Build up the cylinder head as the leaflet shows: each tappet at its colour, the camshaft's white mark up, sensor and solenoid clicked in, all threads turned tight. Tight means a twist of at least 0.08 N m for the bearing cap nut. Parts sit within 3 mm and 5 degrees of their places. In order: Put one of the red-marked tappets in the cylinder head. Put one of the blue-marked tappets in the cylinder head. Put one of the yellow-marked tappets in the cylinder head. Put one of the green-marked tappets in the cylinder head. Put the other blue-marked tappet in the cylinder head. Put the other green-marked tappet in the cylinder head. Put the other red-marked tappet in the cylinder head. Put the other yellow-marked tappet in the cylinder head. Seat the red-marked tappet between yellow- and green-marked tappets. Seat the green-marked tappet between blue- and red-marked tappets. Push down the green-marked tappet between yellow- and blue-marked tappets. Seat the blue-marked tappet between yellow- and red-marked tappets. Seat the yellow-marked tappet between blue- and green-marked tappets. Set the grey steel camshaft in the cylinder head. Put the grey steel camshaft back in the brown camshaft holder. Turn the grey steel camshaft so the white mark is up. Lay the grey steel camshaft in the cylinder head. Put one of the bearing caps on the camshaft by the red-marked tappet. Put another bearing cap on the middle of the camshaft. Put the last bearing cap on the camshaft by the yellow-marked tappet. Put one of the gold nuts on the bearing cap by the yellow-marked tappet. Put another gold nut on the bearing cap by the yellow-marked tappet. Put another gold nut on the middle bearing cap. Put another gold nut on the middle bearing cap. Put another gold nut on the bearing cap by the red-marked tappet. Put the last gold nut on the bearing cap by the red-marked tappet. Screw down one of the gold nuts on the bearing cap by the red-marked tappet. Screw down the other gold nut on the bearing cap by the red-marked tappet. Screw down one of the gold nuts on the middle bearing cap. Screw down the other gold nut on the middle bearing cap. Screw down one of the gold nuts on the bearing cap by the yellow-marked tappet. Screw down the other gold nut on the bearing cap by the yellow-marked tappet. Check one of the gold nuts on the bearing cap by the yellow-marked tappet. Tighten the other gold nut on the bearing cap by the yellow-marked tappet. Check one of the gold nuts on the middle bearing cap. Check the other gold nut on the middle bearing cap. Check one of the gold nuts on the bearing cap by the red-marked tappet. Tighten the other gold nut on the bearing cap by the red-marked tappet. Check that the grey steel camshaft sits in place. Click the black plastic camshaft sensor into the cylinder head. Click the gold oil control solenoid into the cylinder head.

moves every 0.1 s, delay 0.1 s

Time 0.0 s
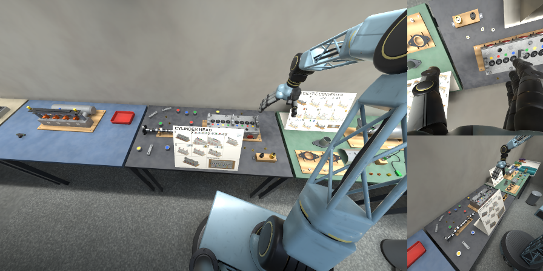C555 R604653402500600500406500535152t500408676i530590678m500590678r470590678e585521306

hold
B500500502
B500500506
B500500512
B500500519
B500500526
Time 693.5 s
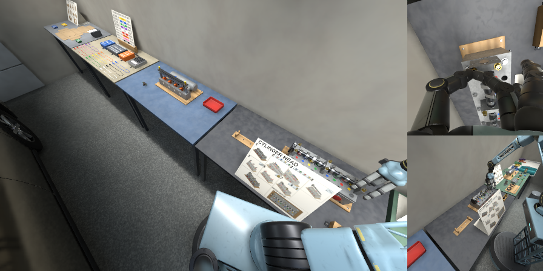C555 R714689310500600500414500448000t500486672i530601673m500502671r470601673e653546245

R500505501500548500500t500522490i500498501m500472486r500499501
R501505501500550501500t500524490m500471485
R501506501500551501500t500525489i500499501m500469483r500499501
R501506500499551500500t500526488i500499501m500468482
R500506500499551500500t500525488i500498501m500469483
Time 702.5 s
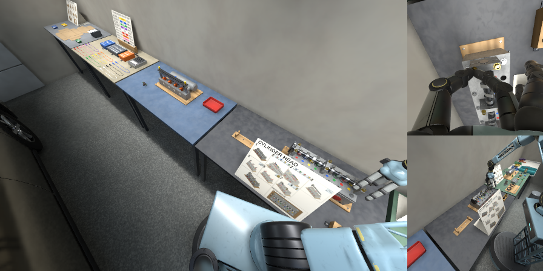C555 R714688310500600500417500444000t500486676i530610668m500506677r470611668e652545245

R500508500
R500510501t500502499
R500510501
Rt500510496i500501500m500488496r500501499
R501510501t500521490i500499501m500473486r500499500
Rt500529484i500494504m500462476r500496502
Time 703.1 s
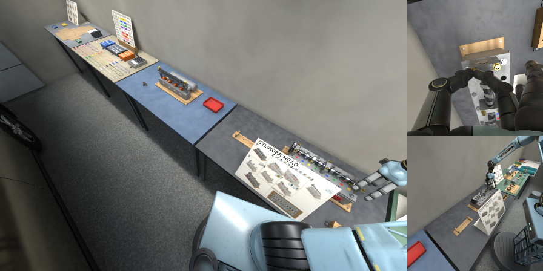C555 R715689310500600500417500444000t500486675i530611667m500504675r470611668e653546246

R501509501500502500500i500492505r500492505
R500509501500517500500i500492505r500492505
R500509501500536500500i500493504r500492505
R500509501500546500500t500528485i500495503m500462477r500493503
R500509501500550501500i500496502
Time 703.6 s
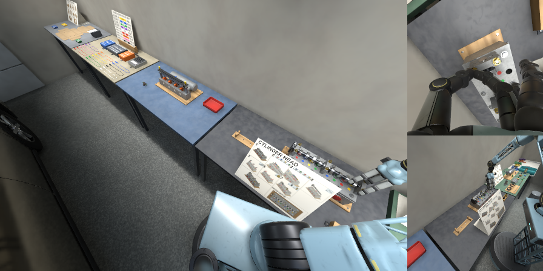C555 R715689310501600500403501475000t500487675i530601674m500503674r470601674e652544249

R500508501501551501500i500497501r500496501
R500508501500551500500r500498501
R500509502500551500500i500498501r500498501
R500509502500551500500i500497501m500464477
R501508501500551500500m500463477
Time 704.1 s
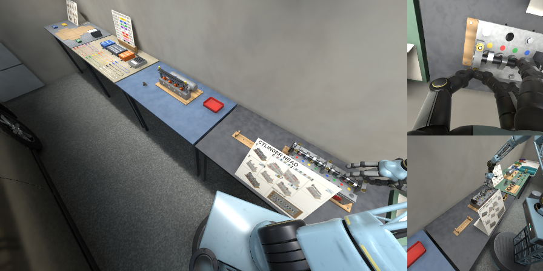C555 R715689311500600500423500564000t500487675i530597676m500503674r470595676e647540261

R501508501500551501500
R501508501501551500500
R501508501501551500500
R502508501500552500500
R502508501500553500500
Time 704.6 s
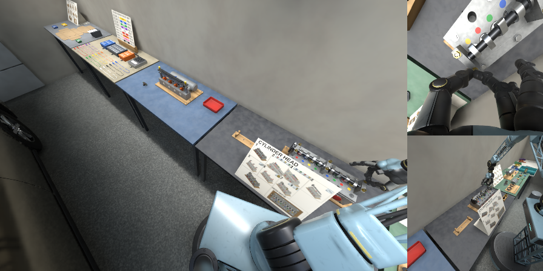C555 R715689311500600500507500600000t500487675i530594676m500502674r470595676e642538273

R502508500500553500500
R502508500500553500500t500528485i500501500m500465478
R502508499500552500500t500527486m500466480r500501500
R501508499499551499500i500502499m500467481
R501508499499551500500t500523489i500502499m500472485r500502499
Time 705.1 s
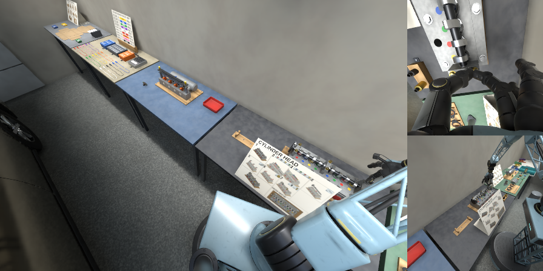C555 R715689311499600501587500550000t500486675i530595676m500502674r470595676e637539285

R501508499500551500500t500524489i500503498m500471484r500503499
R501508498500551500500t500524488i500503498m500470483r500503498
R500508498499551500500
R500508498499551500500t500525487
R500508498499550500500t500526487m500469482
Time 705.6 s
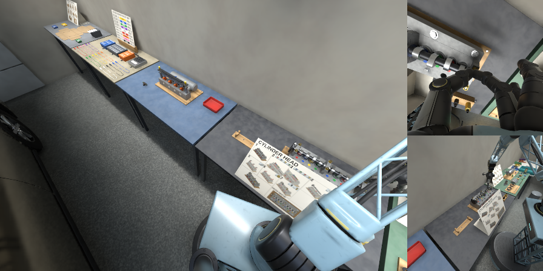C555 R715689311500600501591500459000t500486676i530599674m500502674r470598674e631541297

R499508498499550500500t500527486m500468481
R499508499499549500500i500499501m500467480r500500501
R499508499500549501500t500528485m500466479r500499501e492516527
R499508499500549501500i500498501r500498501e492517527
R498508499499549501500t500529484i500498501m500465477r500497501e492516525
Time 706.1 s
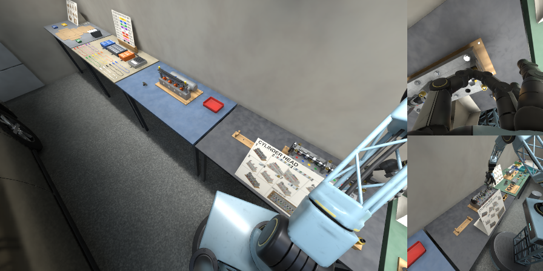C555 R715689310500600501523501403000t500486676i530598674m500502674r470599675e626546309

R498508500499548501500t500528485m500466479
R498508500499548501500t500529485m500465478
R498508500500548501500t500530484i500499501m500464477
R498508501500547501500i500498501r500499501
R498508501500546501500
